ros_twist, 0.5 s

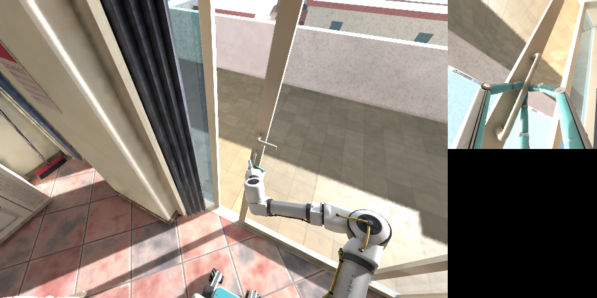R 682 124 1049, 79 19 -58, -23 97 0, 8, tips 0 -3 197, 1 17 198, -6 10 199. Base. Head 24 49. Camera 85 42 1875, 59 26 -76, 41 -91 0

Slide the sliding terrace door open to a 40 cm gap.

twist: {linear: {x: -0.009, y: -0.165, z: 0.000}, angular: {x: 0.00, y: 0.00, z: 0.00}}
gripper: {position: 0.000}
thumb: {thumb_x: 0.000, thumb_y: -0.003, thumb_z: 0.001}
index: {index_x: 0.008, index_y: 0.008, index_z: 0.005}
middle: {middle_x: -0.009, middle_y: 0.008, middle_z: 0.005}
cmd_vel: {linear: {x: 0.000, y: 0.002}, angular: {z: 0.001}}
head: {pan: 0.00, tilt: 0.00}
